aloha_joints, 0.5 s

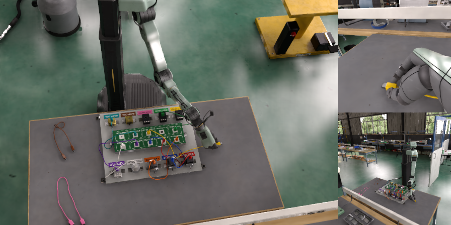R joints 63 38 70 16 -59 32, 524 -659 832, 60 5 -80, 10 -99 2, 3, tips 20 39 148, 21 71 150, 8 53 77, -14 50 69. Torso joints 513. Base. Camera 50 -1500 2754, 9 48 -87, 100 -4 8
[1.103, 0.662, 1.226, 0.275, -1.033, 0.550, 0.03, 0.020, 0.039, 0.148, 0.021, 0.071, 0.150, 0.008, 0.053, 0.077, -0.014, 0.050, 0.069, 0.513, 0.000, 0.000, 0.000]

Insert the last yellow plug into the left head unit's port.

[1.111, 0.662, 1.537, 0.263, -1.302, 0.174, 0.00, 0.021, 0.048, 0.146, 0.023, 0.061, 0.147, 0.008, 0.053, 0.076, -0.014, 0.051, 0.068, 0.513, 0.000, 0.000, 0.000]
